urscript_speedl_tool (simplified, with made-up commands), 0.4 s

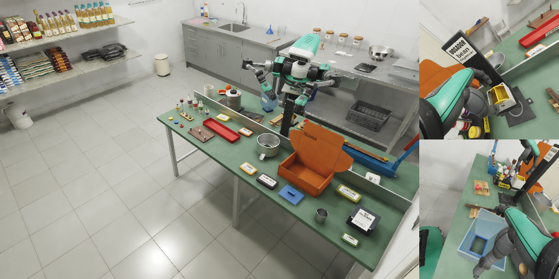R 498 1099 1934, 27 95 13, 41 0 -91, 96, tips 15 -30 112, 21 122 114, 4 123 115, -13 123 111, -29 119 91. L 600 1034 1560, -13 99 -4, 70 12 70, 56, tips 15 -12 124, 23 -83 126, 6 -83 126, -10 -42 57, -22 -41 51. Base. Camera 2076, -2 63 77, 100 3 0

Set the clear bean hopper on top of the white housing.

right: speedl(in_tool([0.000, 0.000, 0.000, 0.00, 0.00, 0.00]), a=5)
right: rq_move(0)
right: set_thumb([0.000, -0.003, -0.005])
right: set_index([0.000, -0.002, -0.002])
right: set_middle([0.000, 0.002, -0.007])
right: set_ring([0.000, -0.008, 0.007])
right: set_little([0.000, -0.001, 0.001])
left: speedl(in_tool([0.000, 0.001, -0.023, 0.00, 0.00, 0.00]), a=5)
left: rq_move(107)
left: set_thumb([-0.003, 0.000, 0.000])
left: set_index([0.000, 0.000, 0.000])
left: set_middle([0.000, 0.000, 0.000])
left: set_ring([0.000, 0.003, 0.015])
left: set_little([0.001, 0.005, 0.017])
set_base([0.000, 0.000, 0.000])
